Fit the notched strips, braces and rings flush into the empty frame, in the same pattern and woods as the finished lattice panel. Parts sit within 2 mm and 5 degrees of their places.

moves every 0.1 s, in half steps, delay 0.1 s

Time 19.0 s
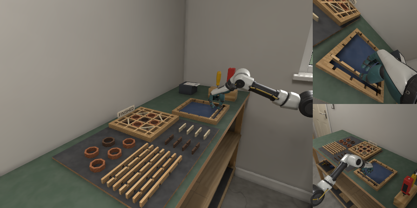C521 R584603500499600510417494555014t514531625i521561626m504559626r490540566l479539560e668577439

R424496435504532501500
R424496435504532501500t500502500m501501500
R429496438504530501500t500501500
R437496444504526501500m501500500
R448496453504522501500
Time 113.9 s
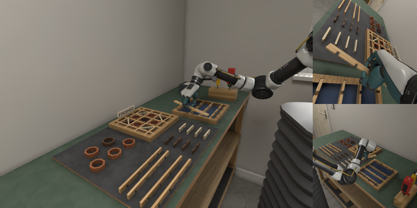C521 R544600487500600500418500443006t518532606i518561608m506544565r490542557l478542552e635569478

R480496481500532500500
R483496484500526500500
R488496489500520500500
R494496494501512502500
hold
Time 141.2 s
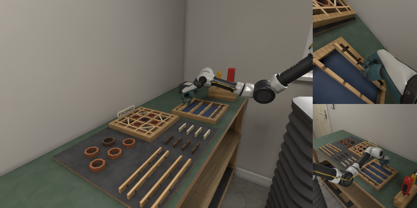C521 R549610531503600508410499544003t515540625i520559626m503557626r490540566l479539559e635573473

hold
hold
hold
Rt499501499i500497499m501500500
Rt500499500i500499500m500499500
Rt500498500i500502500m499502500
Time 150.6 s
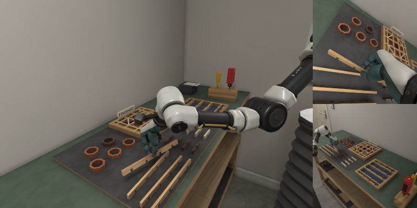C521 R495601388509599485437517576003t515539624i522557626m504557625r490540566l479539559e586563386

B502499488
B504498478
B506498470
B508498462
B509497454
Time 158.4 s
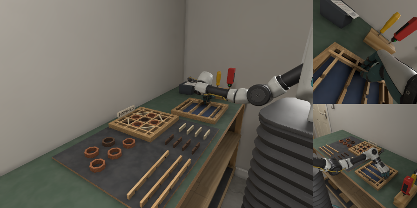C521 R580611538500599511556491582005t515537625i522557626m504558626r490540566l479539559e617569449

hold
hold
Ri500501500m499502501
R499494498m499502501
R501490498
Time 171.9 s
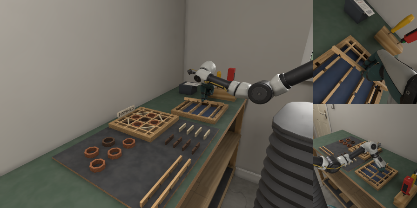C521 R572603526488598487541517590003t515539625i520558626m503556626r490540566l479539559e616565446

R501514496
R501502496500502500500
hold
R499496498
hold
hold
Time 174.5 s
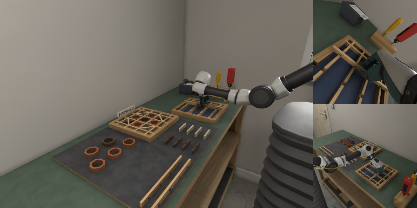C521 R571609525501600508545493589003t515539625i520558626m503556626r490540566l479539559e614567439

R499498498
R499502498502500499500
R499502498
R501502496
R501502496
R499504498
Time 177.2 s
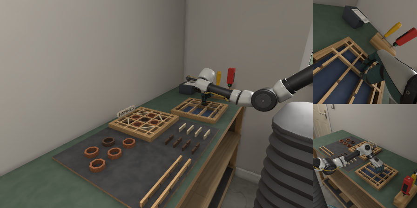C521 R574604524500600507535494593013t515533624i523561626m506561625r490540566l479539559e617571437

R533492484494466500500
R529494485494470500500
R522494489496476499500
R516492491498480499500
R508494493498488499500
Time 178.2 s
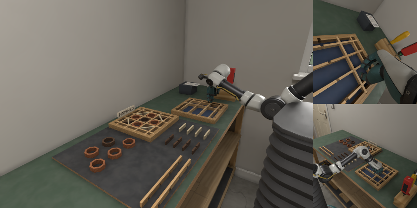C521 R582601520500600500503500600013t515533624i523561626m506561625r490540566l479539559e626579434

B495504523
B493505532
B491507541
R501496496 B489508549
B487509556
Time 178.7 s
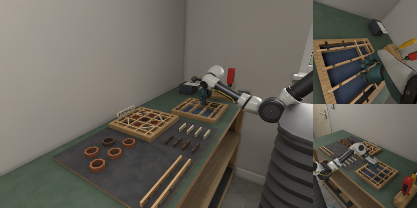C521 R566601509500600500491500600013t515533624i523561626m506561625r490540566l479539559e621579429

B486510561
B485511569
B484511572
B483512576
B482513578
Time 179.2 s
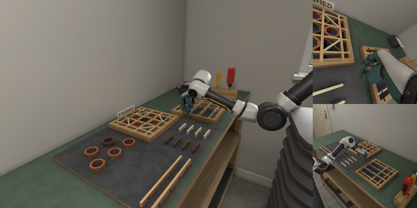C521 R536601477500600500466500594013t515533624i523561626m506561625r490540566l479539559e610579414

B482512579
B482512579
B482512579
B483512575
B484512573
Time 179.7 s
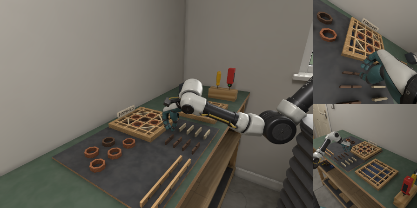C521 R513601430500600500439500580013t515533624i523561626m506561625r490540566l479539559e602579393

B485511568
B486510564
B487509557
B489508549
B491507541
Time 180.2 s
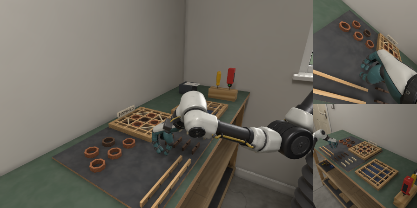C521 R505601389500600500422500563013t515533624i523561626m506561625r490540566l479539559e600579374

B493505532
B495504524
B497502515
hold
hold
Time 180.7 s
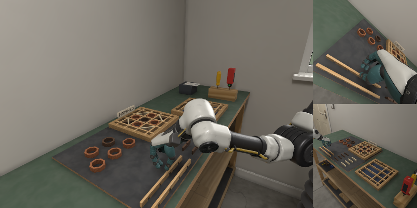C521 R504601373500600500416500555013t515533624i523561626m506561625r490540566l479539559e600579366

hold
hold
hold
R507504496
R509512495
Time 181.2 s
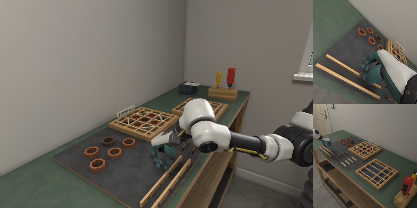C521 R504601373500600500416500555013t515533624i523561626m506561625r490540566l479539559e600579366

R508516493500502500500
R506512494
R503506497
hold
R502498499
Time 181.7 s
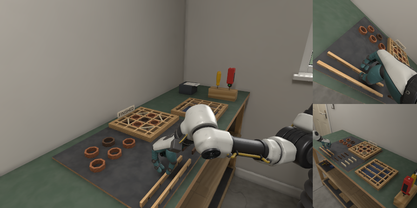C521 R505605372500600500417500556013t515533624i523561626m506561625r490540566l479539559e602580365

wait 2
R501504498
R501514498
R501520498
R501518498
R501512498501500502500
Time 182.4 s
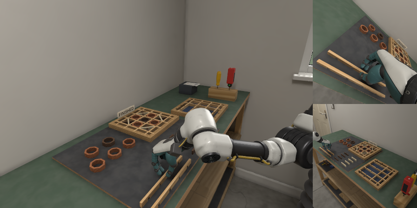C521 R505608372500600500417500556013t515533624i523561626m506561625r490540566l479539559e603580365

R502508499
R504504499
hold
hold
R501496498
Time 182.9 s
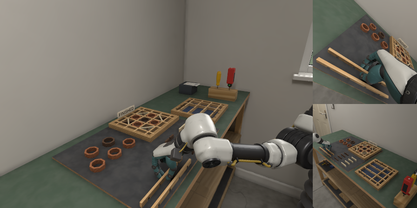C521 R505611372500600500417500556013t515533624i523561626m506561625r490540566l479539559e604581366

hold
Rt500505501i498497500m499496501
hold
Rt500506500i498496500m499496500
Ri499495499m499497499
Rt501505498i500494498m499496498
Rt500506498i500493497
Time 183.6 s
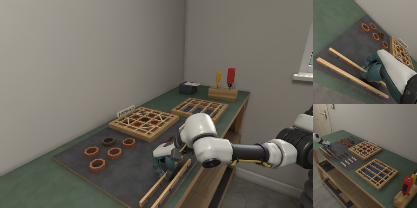C521 R505611372500600500417500556005t515537625i521557626m505557626r490540566l479539559e604581366

Rt500507498m499496498
Rt501511497m499496497
Rt501513496
Rt501514496m500496498
hold
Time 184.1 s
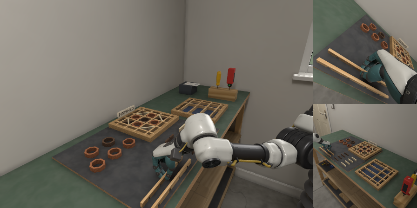C521 R505611372500600500417500556004t514537625i521556625m503556625r490540566l479539559e604581366

hold
R501480498500502500500
R499464498499506498500
R492454494497514497500
R487458491494524494500
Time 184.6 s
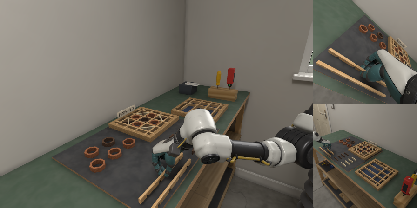C521 R505607372500600499419501558003t514538625i521556625m503556625r490540566l479539559e603580365

R484466490491528492500
R485474492490530495500
R489484493493526496500
R494490494494518495500
R497494497497510497500
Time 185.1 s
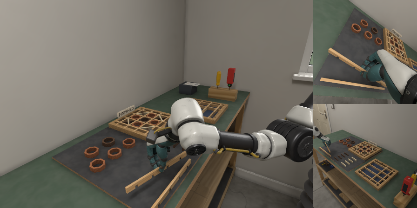C521 R501601370505600492435509575003t514538625i521556625m503556625r490540566l479539559e593572363

hold
hold
hold
B501500498
B502499491
B504498480
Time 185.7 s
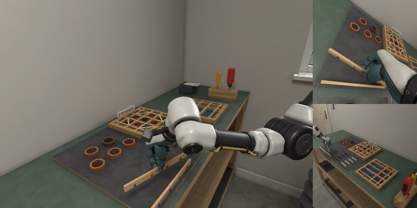C521 R501600370506599491438511577003t514538625i521556625m503556625r490540566l479539559e591571363

B506497469
B508497460
B511496451
B512495444
B513494436
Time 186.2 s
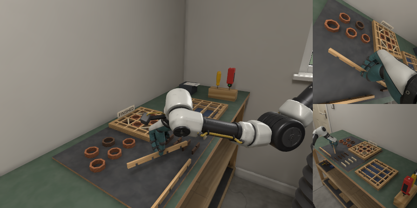C521 R502600394504599490449511586003t514538625i521556625m503556625r490540566l479539559e590571372

B514493430
B516493426
B516493423
B516493422
R503496495501500502500 B516493422
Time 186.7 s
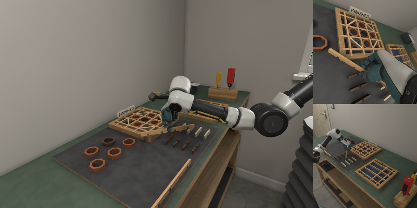C521 R514601438501599489475511596003t514538625i521556625m503556625r490540566l479539559e592571391

B516493423
B515493426
B514493431
B513494436
B512495442
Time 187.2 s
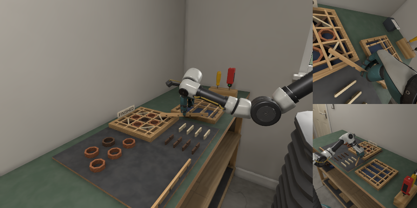C521 R538600476497599489503511599003t514538625i521556625m503556625r490540566l479539559e601571410

B511496449
B509496459
B507497468
B505498478
B502499488
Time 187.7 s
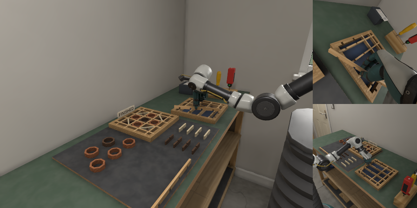C521 R556601496496599490519511598003t514538625i521556625m503556625r490540566l479539559e608571421

hold
hold
hold
hold
hold
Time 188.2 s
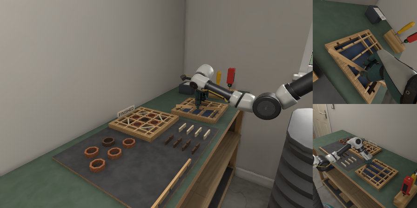C521 R558600496496599490520511597003t514538625i521556625m503556625r490540566l479539559e609571421

hold
hold
hold
R499496498498506501500
R499496502494512502500
R496496507490520503500
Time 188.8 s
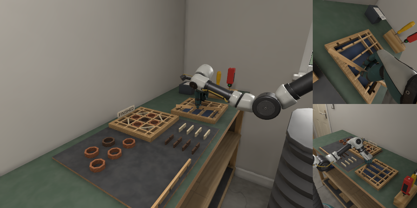C521 R558601497495599489522511597003t514538625i521556625m503556625r490540566l479539559e609571422

R496496507489524503500
R494496508487528506500
R494500508487528506500
R496506507489526505500
R497514505491522505500
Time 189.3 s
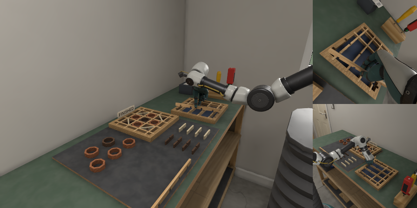C521 R556601499488597481542522588003t514538625i521556625m503556625r490540566l479539559e606564429

R499518504493518504500
R499520502495512504500
R498510501
hold
R501496496500500500500
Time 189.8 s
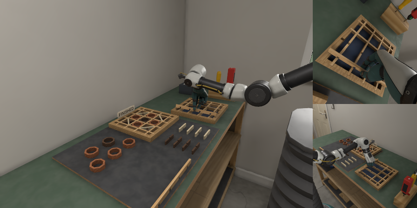C521 R555606500482596477552529580003t514538625i521556625m503556625r490540566l479539559e605561432

hold
hold
R499502498
R499508496
R501508496
R501504498
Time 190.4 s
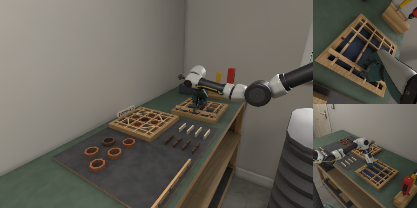C521 R555607500482596477553529580003t514538625i521556625m503556625r490540566l479539559e605561432

R498498501
R496498501
R496500501
hold
hold
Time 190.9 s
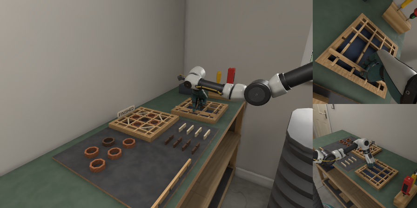C521 R554608501483596477552529580003t514538625i521556625m503556625r490540566l479539559e605560432

R502496499502500499500
R501496498503500497500
R501498496509500495500
R498498492515500489500
R497498490521500485500
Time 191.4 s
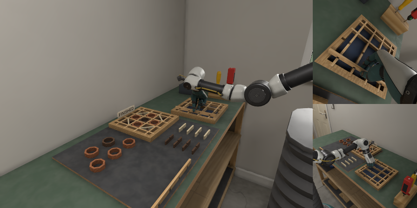C521 R554608501485597481553524581003t514538625i521556625m503556625r490540566l479539559e604561431

R497498490523500485500
R497498490521500485500
R496498493514500492500
hold
hold
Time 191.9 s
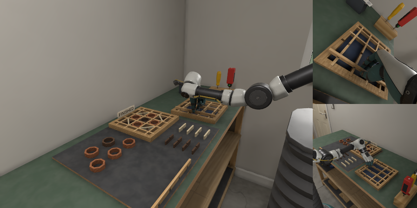C521 R554609500496600497555505584003t514538625i521556625m503556625r490540566l479539559e602562426

R501496498
hold
R501498498501500498500
R499500496505500496500
R498502494507500496500
R500502494
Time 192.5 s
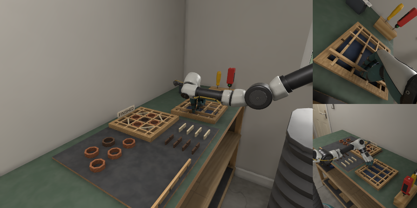C521 R554609500497600498555503584003t514538625i521556625m503556625r490540566l479539559e602562425

R501502496
R501504498
R501506498
R501506498
hold
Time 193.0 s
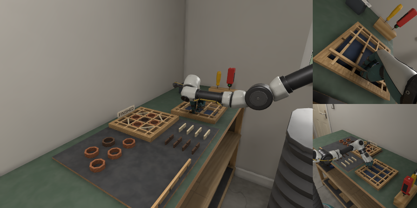C521 R554611500498600500555501584003t514538625i521556625m503556625r490540566l479539559e602562425

hold
hold
Rt500501500i500497499m501500500
Rt499500500i500499500m500499500
Rt500498500i500502500m499502500
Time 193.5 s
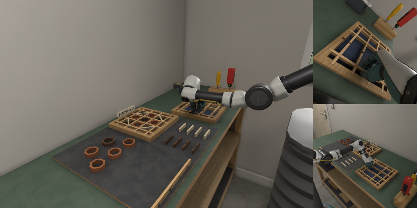C521 R554612500498600500555501584005t514537625i522556625m504557625r490540566l479539559e602562425

Rt500497500i499504500m499504500
hold
Rt500496499i500502500m500501500
Ri501500500
R499494496t500495500
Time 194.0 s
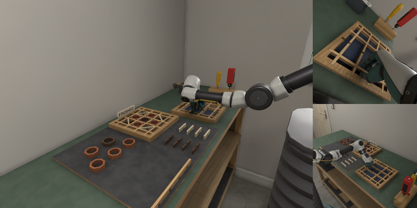C521 R554612500498600500555501584010t514535624i521560625m503560625r490540566l479539559e602562425

R499490496i500499500
R499484496t500495501
R503476495500498500500t500495501
R505466494500494500500t500495501
R512462492500486500500t500499500m501500500
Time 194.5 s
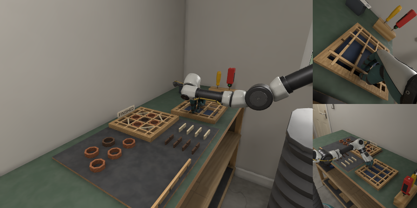C521 R554608500498600500554501584015t514530625i521559625m503560625r490540566l479539559e602562425

R518464490500478500500t501503500i501501500m502500500
R523474487501470498500i502501500m502501500
R527484486501466498500m502501500
R529492485499464498500t500502500
R529494487499464498500m501500500
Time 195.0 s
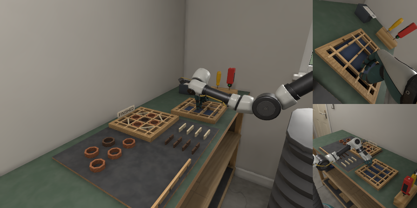C521 R560602497499600500532501595013t515532625i523560625m505560625r490540566l479539559e608571420

R528496487502464499500
R527496486502466499500
R525496486502468499500
R524494489499470498500
R520496490499476498500
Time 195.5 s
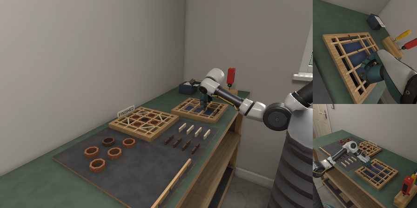C521 R567602495500600500501500600012t515533625i523560625m506560625r490540566l479539559e618580415

R514494492500482500500
R508496493502490499500
hold
R499496496500500500500
hold
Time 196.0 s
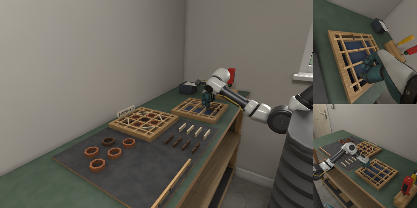C521 R570601494500600500490500599012t515533625i523560625m506560625r490540566l479539559e622582414

hold
B499500502
B497501510
R501496498 B495503520
B492505531
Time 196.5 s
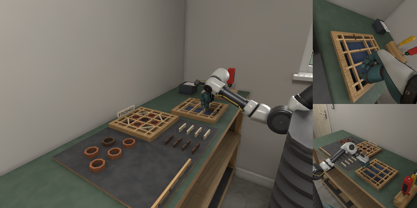C521 R567602492500600500488500599012t515533625i523560625m506560625r490540566l479539559e621582413

B489506540
B487507550
B485509558
B483509564
B481510570
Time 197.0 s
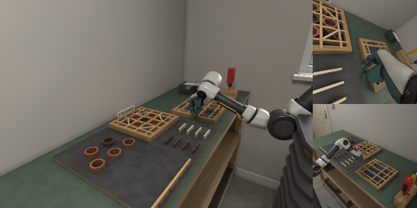C521 R547601470500600500470500595012t515533625i523560625m506560625r490540566l479539559e615582404

B480510574
B480510576
B479511577
B479511578
B479510577
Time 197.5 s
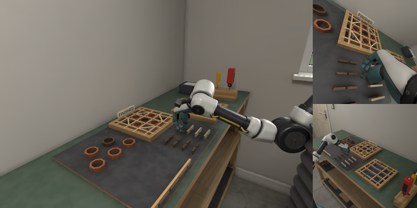C521 R524602429500600500444500583012t515533625i523560625m506560625r490540566l479539559e609582386

B480510573
B482510568
B484509562
B485508556
B487507548
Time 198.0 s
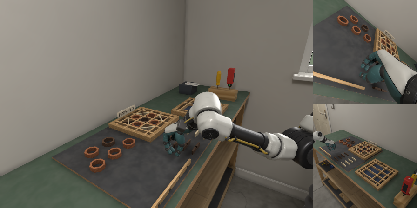C521 R515601388500600500424500565012t515533625i523560625m506560625r490540566l479539559e607582367

B490505539
B493504528
B495503518
hold
hold
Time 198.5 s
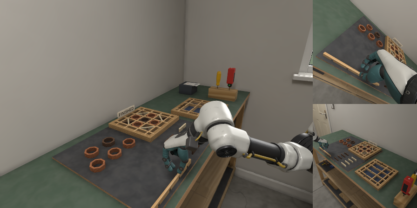C521 R514601369500600500417500556012t515533625i523560625m506560625r490540566l479539559e609582358

hold
hold
hold
R503496497
hold
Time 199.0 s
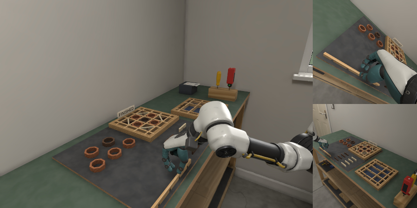C521 R514601369500600500417500556012t515533625i523560625m506560625r490540566l479539559e609582358

hold
R498506494
R497512490
R497514489500498500500
R497514490
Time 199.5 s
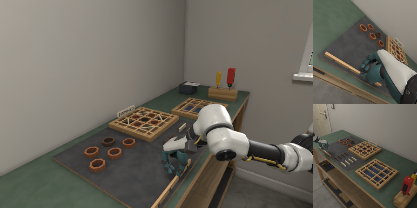C521 R513604368500600500417500556012t515533625i523560625m506560625r490540566l479539559e609582358

R500508494
hold
hold
hold
R501506498
R501514498
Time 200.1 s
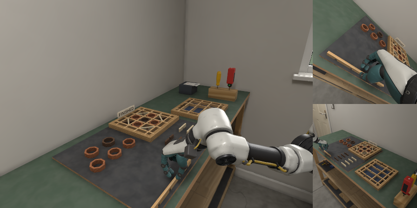C521 R513606367500600500417500556012t515533625i523560625m506560625r490540566l479539559e609582357

R501518498
R501516498
R502514499
R502508499
R502502499
